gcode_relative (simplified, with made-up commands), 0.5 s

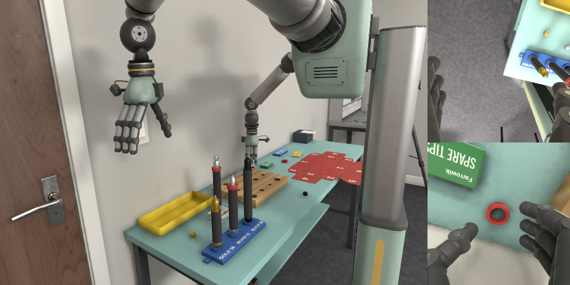R 484 -476 24, 0 0 -100, -27 96 0, 50, tips 0 -34 145, 23 33 146, 0 33 147, -23 33 146. L 406 419 368, 0 0 -100, 0 -100 0, 126, tips 0 76 145, 23 -74 147, 0 -74 147, -23 -74 147. Base. Camera -50 914 524, 47 -84 -26, -88 -48 -4

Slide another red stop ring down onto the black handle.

T1 G91 G1 X3.2 Y0.5 Z-36.4 A0.0 B0.0 C0.0 S50.1
